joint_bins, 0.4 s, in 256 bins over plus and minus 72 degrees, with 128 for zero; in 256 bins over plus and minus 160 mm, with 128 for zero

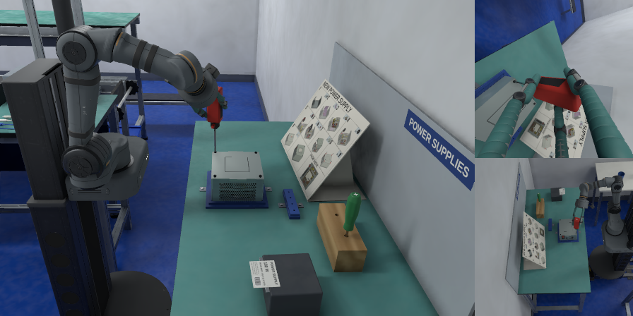R joints 91 -88 0 110 35 81 -63, 386 58 257, 23 78 -59, -35 63 69, 59. Torso joints 660. Base. Camera 400 -1067 688, 5 87 -48, 100 -4 3

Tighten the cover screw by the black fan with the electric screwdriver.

128 128 128 128 128 128 128 99 128 128 128 128
